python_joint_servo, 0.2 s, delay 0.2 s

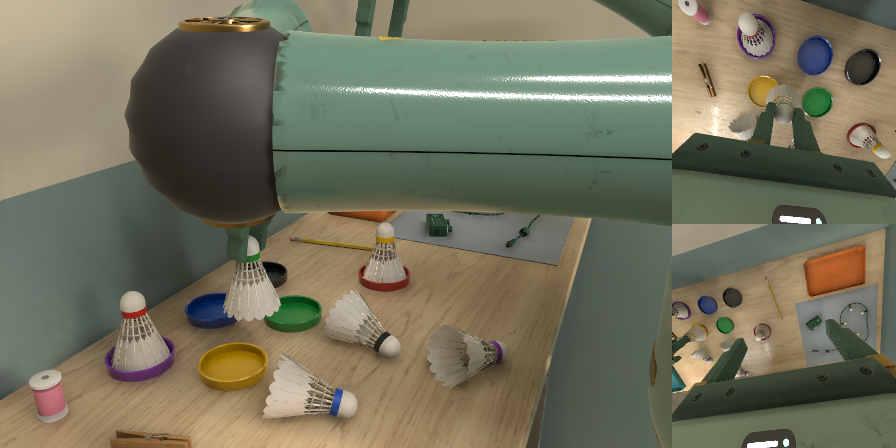R joints 130 39 -91 83 148 -126 91, 567 -234 335, 18 0 -98, -1 -100 0, 110. L joints 103 31 -87 97 117 -109 100, 562 130 137, 18 0 -98, 0 -100 0, 25. Torso joints 238. Camera 214 593 371, 43 -83 -35, -89 -46 -1
right.servo_j([2.278, 0.683, -1.592, 1.457, 2.577, -2.207, 1.583])
right.gripper.move(0.110)
left.servo_j([1.803, 0.546, -1.512, 1.688, 2.036, -1.897, 1.745])
left.gripper.move(0.025)
torso.move(0.238)

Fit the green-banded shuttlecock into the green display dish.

right.servo_j([2.277, 0.681, -1.592, 1.452, 2.577, -2.208, 1.580])
left.servo_j([1.775, 0.315, -1.537, 1.544, 1.982, -1.867, 1.821])
left.gripper.move(0.021)
